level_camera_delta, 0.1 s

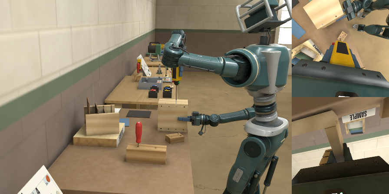R 215 592 1752, -99 -1 11, -11 -1 -99, 18. L 176 298 1651, 2 100 0, 69 -1 -72, 42. Base. Camera 680, 0 25 97, 100 -1 0

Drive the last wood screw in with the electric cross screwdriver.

R501497500501500502482 L517502551501499501490 B500500500
